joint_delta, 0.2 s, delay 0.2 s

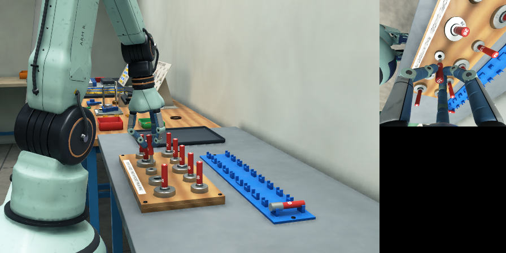R joints -53 -4 134 -20 42 67, 205 240 98, 12 0 -99, 99 0 12, 9, tips 0 -19 146, 7 4 144, -9 5 145. Torso joints 243. Base. Camera -10 -887 380, 27 94 -20, 96 -27 0

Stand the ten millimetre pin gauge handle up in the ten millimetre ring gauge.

R518513493533494460491t500508496i497495497m504494497
